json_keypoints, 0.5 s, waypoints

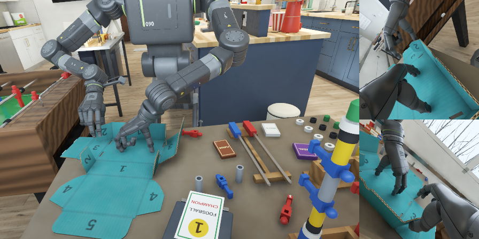R 450 -170 65, 33 8 -94, 91 22 34, 73, tips 13 2 124, 24 89 125, 6 90 125, -10 40 66, -21 39 59. L 484 -33 18, 7 0 -100, 6 100 0, 88, tips 15 5 125, 24 -98 125, 6 -99 126, -10 -40 66, -21 -39 60. Base. Camera 1056 201 450, -87 -12 -48, -11 99 -5
{"right": {"points": [410.6, -179.6, 178.0, 407.8, -180.1, 49.4, 492.6, -159.7, 80.9], "thumb": [13.4, 1.8, 123.8], "index": [23.9, 89.2, 125.4], "middle": [5.9, 89.8, 125.0], "ring": [-9.9, 40.1, 66.4], "little": [-21.0, 38.9, 59.2]}, "left": {"points": [476.0, -33.1, 137.3, 487.3, 20.7, 17.7, 480.7, -87.5, 17.5], "thumb": [14.8, 4.9, 124.6], "index": [23.8, -97.9, 125.0], "middle": [5.8, -99.3, 126.0], "ring": [-10.0, -39.9, 66.3], "little": [-21.3, -39.3, 59.8]}, "base": [0.0, 0.0, 0.000]}

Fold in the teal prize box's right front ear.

{"right": {"points": [437.4, -116.0, 171.2, 410.8, -120.5, 46.3, 496.5, -106.3, 58.4], "thumb": [16.1, 6.6, 124.4], "index": [23.9, 89.3, 125.4], "middle": [5.9, 89.7, 125.0], "ring": [-10.0, 41.0, 66.0], "little": [-21.1, 39.3, 59.5]}, "left": {"points": [475.1, -34.5, 127.5, 485.3, 24.6, 9.5, 478.4, -87.0, 6.0], "thumb": [14.8, 5.5, 124.4], "middle": [5.9, -105.4, 126.2], "little": [-21.4, -39.3, 59.5]}, "base": [0.0, 0.1, 0.000]}
